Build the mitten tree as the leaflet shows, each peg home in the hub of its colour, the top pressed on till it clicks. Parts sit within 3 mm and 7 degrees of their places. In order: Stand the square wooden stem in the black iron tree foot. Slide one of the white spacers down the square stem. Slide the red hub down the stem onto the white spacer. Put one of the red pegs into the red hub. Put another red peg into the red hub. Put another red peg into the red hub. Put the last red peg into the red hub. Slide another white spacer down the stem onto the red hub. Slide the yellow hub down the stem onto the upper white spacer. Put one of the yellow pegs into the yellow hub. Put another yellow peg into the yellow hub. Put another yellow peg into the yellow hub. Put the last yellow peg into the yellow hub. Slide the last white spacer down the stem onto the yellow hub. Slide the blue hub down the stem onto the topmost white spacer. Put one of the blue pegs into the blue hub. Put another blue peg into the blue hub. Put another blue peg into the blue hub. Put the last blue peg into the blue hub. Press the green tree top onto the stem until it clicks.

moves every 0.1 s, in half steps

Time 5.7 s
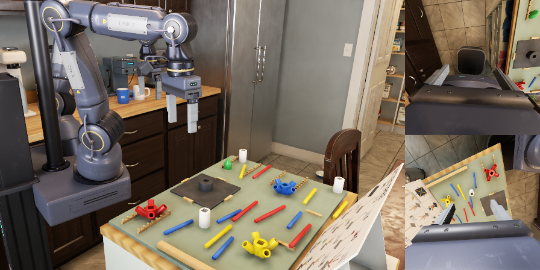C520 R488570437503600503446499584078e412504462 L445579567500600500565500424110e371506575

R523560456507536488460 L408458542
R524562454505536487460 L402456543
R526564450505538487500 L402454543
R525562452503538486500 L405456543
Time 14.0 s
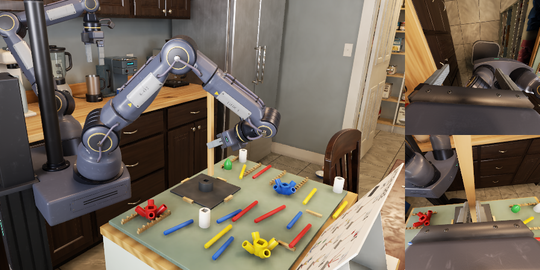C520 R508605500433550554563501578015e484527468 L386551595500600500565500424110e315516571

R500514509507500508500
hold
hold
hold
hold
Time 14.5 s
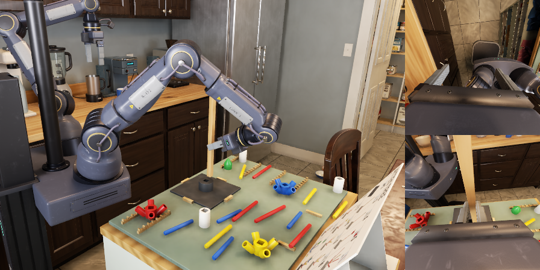C520 R508606500432548555563501578015e486530468 L386551595500600500565500424110e315516571

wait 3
R496498498
hold
R496500498
hold
R496498498
hold
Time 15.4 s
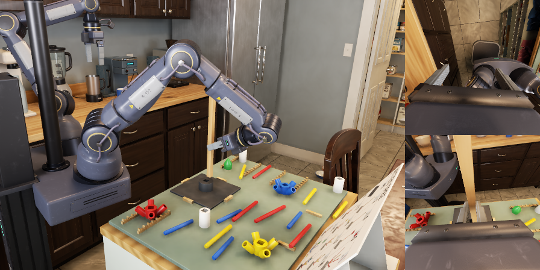C520 R508607500432548555563501578015e486530468 L386551595500600500565500424110e315516571

R495498497
R493500496
R489504494501500498500
R484506492
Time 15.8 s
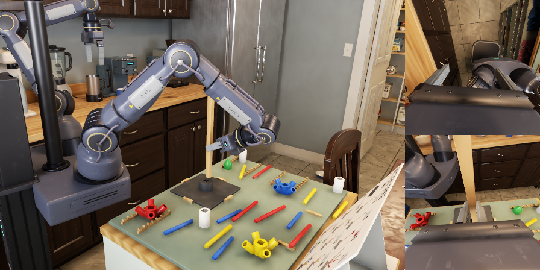C520 R506607499432548555563500578015e486530468 L386551595500600500565500424110e315516571

R482506491503500499500
R486506493
R489508494
R493510496
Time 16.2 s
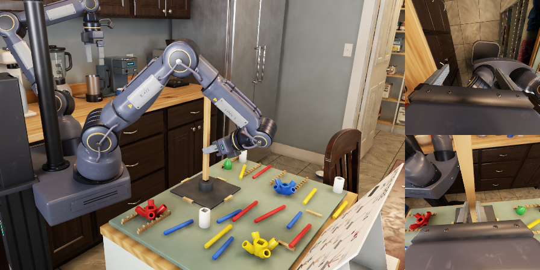C520 R504609498432547556563499578015e485529467 L386551595500600500565500424110e315516571

R496512498
R498516499
R498522499
R497526501
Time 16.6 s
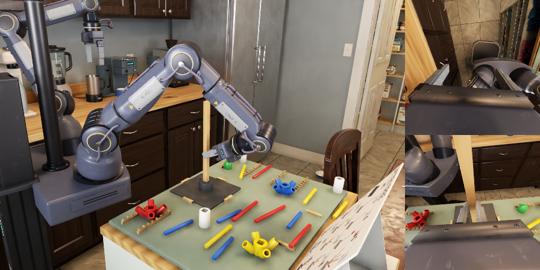C520 R504613498432548556563499578015e487531467 L386551595500600500565500424110e315516571

R497524501
R496524500
R496518498
R496512498500500500500
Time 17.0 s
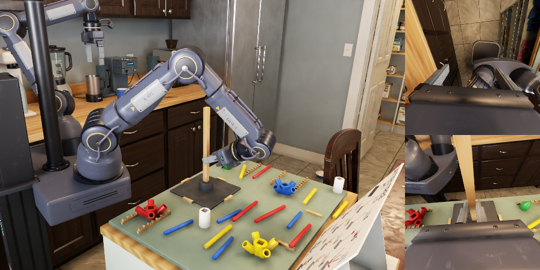C520 R504618498432548556563499578015e489534467 L386551595500600500565500424110e315516571

hold
hold
hold
R497500501
R497496501
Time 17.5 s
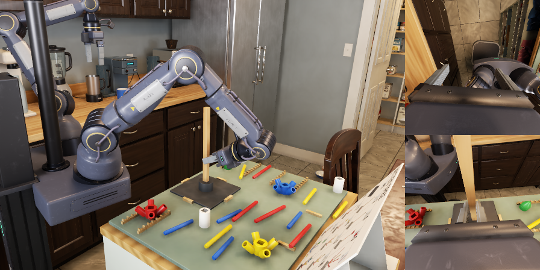C520 R504618498432548556563499578015e489534467 L386552595500600500565500424110e315516571

R496490500
R496480498
R496472498
R498470499
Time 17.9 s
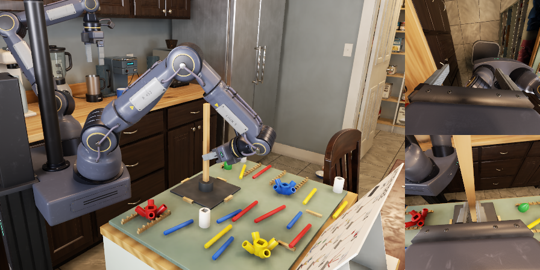C520 R504614498432548556563499578015e488532467 L386551595500600500565500424110e315516571

R498470499
R500470500
R503474504
R508476506499500502500
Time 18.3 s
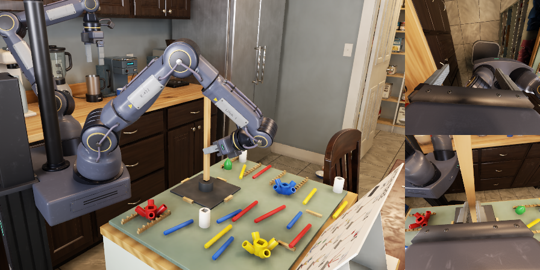C520 R505609498432548556563499578015e486529467 L386551595500600500565500424110e315516571

R512482507
R512488507
R510494507500500500500
R504496505
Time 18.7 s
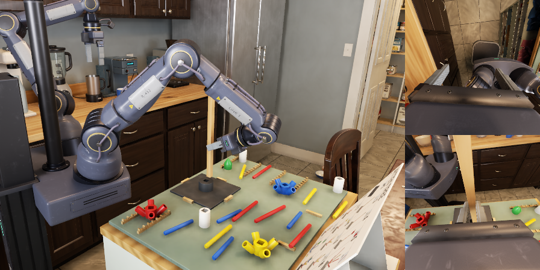C520 R508607500432548555563500578015e486530468 L386551595500600500565500424110e315516571

hold
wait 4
R496500498
R493500496
R489502494
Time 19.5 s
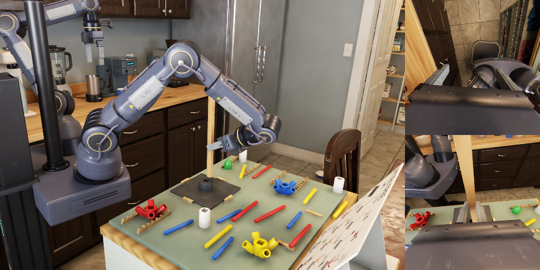C520 R507607499432548555563500578015e486530468 L386551595500600500565500424110e315516571

R486504493
R483506493501500498500
R484506492
R489506494
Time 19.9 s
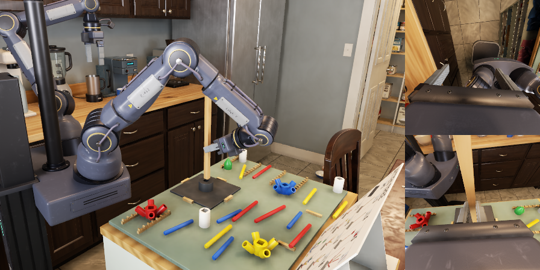C520 R505608498432548555563499578015e485529467 L386551595500600500565500424110e315516571

R495508497
R496510498
R498510499
R498506499
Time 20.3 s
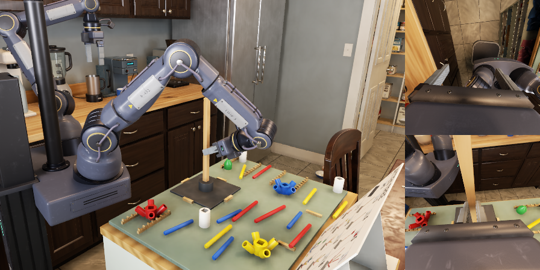C520 R504610498432548555563500578015e486530467 L386551595500600500565500424110e315516571

R498506499
hold
R497502501
hold
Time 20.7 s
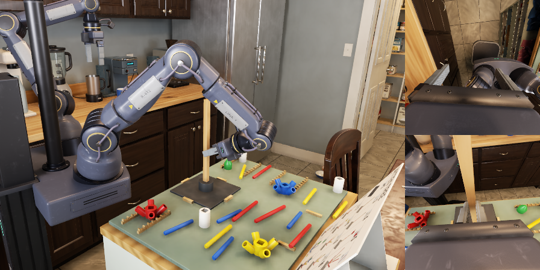C520 R504611498432548555563499578015e486530467 L386551595500600500565500424110e315516571

hold
hold
R496502498
R496506498
R498512499
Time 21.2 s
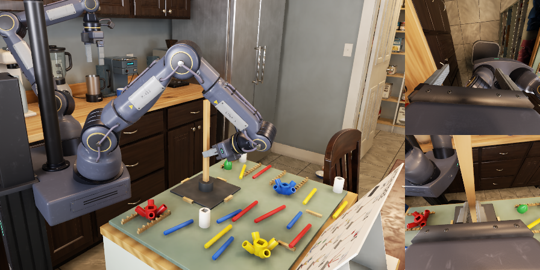C520 R504612498432548555563499578015e487531467 L386551595500600500565500424110e315516571

R498518499
R497522501
R497520501
R497514501
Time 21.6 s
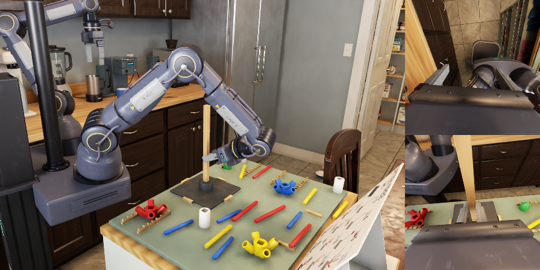C520 R504616498432548555563500578015e489533468 L386551595500600500565500424110e315516571

R498508499
R498504499
hold
R496500500
hold
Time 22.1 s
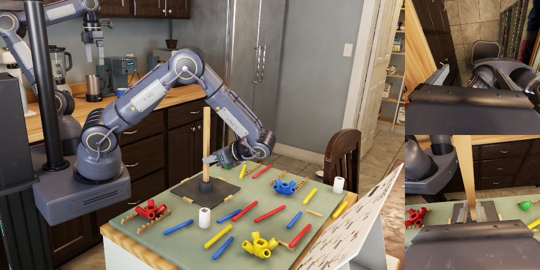C520 R504618498432548555563499578015e489534468 L386551595500600500565500424110e315516571

R496500500500500500517
hold
hold
hold
hold
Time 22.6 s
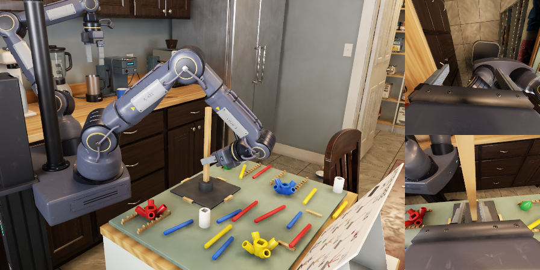C520 R504618498432548555563499578032e489534468 L386551595500600500565500424110e315516571

hold
R498498499
R502496496
R506492492
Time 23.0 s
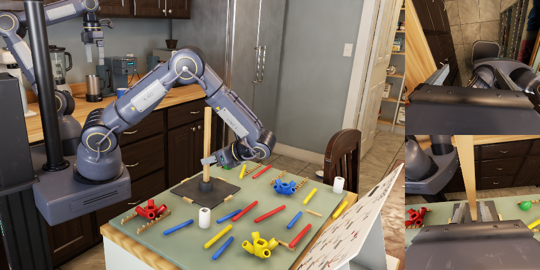C520 R505618498432548555563500578032e489534468 L386551595500600500565500424110e315516571

R515488485
R522482480
R528478476
R531476471498504499500
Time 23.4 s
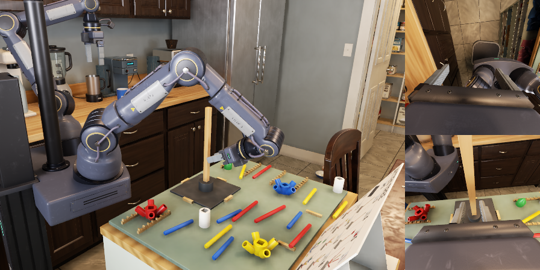C520 R510614493432548555563500578032e490535467 L386551595500600500565500424110e315516571

R532476460497514496500
R531476446497524496520
R513484432496532495500
R496494418494536494500
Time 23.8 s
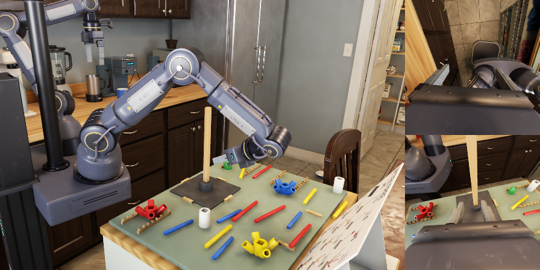C520 R515611483442551564574500567040e488534461 L386551595500600500565500424110e315516571

R480506415494536494500
R472514415493538496500
R466520419493538496500
R463526420493538496500
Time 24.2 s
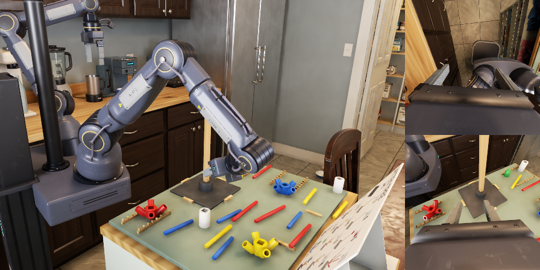C520 R510613466463556574590500544052e481529453 L386551595500600500565500424110e315516571

R464536422493538496500
R465542429492538498500
R473546448494532499500
R484546467494524499500
